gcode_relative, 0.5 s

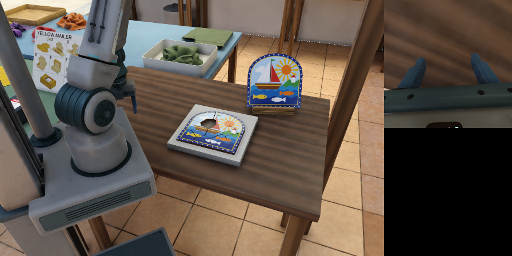R 181 300 63, 0 0 -100, 96 -29 0, 74. Base. Camera 65 -648 690, 30 73 -62, 91 -41 -3

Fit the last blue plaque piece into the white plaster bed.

G91 G1 X-91.1 Y82.8 Z-13.2 A0.2 B0.2 C0.5 S73.7
